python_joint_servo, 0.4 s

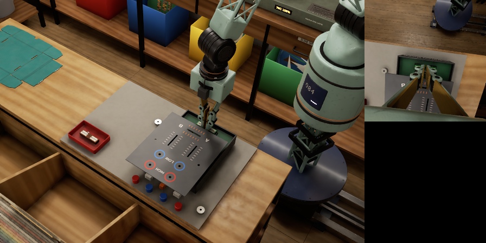R joints -1 35 120 0 25 -25, 682 13 95, 0 0 -100, -43 90 0, 5. Torso joints 166. Base. Camera 1253 761 1154, -35 -56 -75, -87 49 4
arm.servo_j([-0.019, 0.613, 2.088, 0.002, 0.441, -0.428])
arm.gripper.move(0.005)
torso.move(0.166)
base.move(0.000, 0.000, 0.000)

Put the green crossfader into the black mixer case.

arm.servo_j([-0.020, 0.617, 2.086, 0.001, 0.442, -0.425])
arm.gripper.move(0.000)
